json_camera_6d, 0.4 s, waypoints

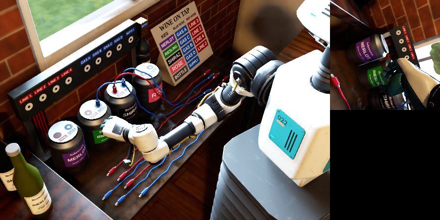R -192 93 1324, -14 18 97, -92 -39 -6, 23, tips 15 28 124, 22 66 125, 4 66 125, -13 66 122, -28 68 109. Base. Camera 1187, 1 -69 -72
{"arm": {"position": [-0.192, 0.093, 1.324], "rotation": [-0.373, 0.902, -0.217, -0.917, -0.394, -0.062], "gripper": 0.023, "thumb": [0.015, 0.028, 0.124], "index": [0.022, 0.066, 0.125], "middle": [0.004, 0.066, 0.125], "ring": [-0.013, 0.066, 0.122], "little": [-0.028, 0.068, 0.109]}, "base": [0.000, 0.000, 0.000]}

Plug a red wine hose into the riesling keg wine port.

{"arm": {"position": [-0.173, 0.131, 1.329], "rotation": [-0.472, 0.736, -0.485, -0.876, -0.450, 0.170], "gripper": 0.023, "thumb": [0.015, 0.028, 0.124], "index": [0.021, 0.066, 0.125], "middle": [0.003, 0.066, 0.125], "ring": [-0.013, 0.066, 0.122], "little": [-0.028, 0.067, 0.109]}, "base": [0.000, 0.000, 0.000]}
